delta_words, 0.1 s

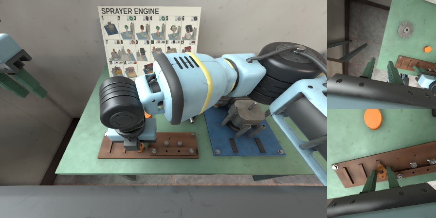R -74 375 132, 0 100 0, 100 0 1, 28. L -319 212 202, 0 100 0, 100 0 0, 36. Base. Head 0 54. Camera 400, 0 81 58, 100 0 0

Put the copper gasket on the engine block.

R right 0 close 6 L right 0 B500500500
